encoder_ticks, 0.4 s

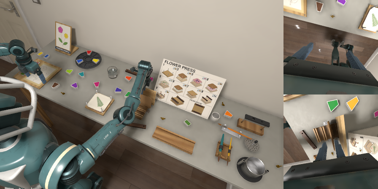R joints 86 16 -54 30 58 -103 -80, 648 -267 182, 1 1 -100, 100 -1 1, 26. L joints -22 126 37 115 125 -85 42, 372 284 289, 0 0 -100, 0 -100 0, 110. Torso joints 412. Base. Camera -21 -531 1046, 58 23 -78, 42 -91 4
3029,2231,1435,2394,2706,877,1135,26,1800,3487,2473,3351,3467,1080,2523,110,412,0,0,2048

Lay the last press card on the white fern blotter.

3050,2205,1425,2329,2695,892,1104,26,1800,3486,2473,3351,3467,1080,2522,110,412,0,0,2048
